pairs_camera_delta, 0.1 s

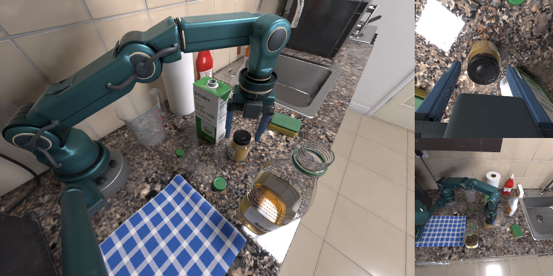R 96 -8 403, 1 63 77, -99 -12 12, 68. Camera 1311, 0 -64 -77

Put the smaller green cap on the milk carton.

position x=-7 y=-7 z=-26 rotation rx=+0.5 ry=-4.7 rz=-10.4
